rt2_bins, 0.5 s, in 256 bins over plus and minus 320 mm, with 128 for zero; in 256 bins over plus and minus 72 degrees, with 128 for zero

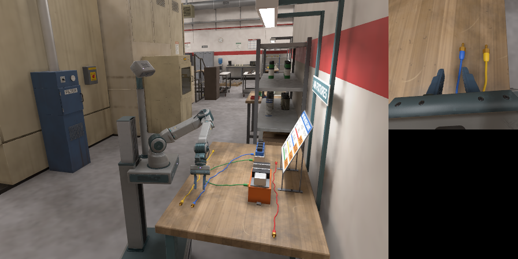R 382 -364 78, -2 -57 -82, -100 3 0, 36. Base. Camera 505 -1682 800, -10 95 -28, 99 10 -3

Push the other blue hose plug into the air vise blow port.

0 119 110 117 128 128 115 173 128 128 128
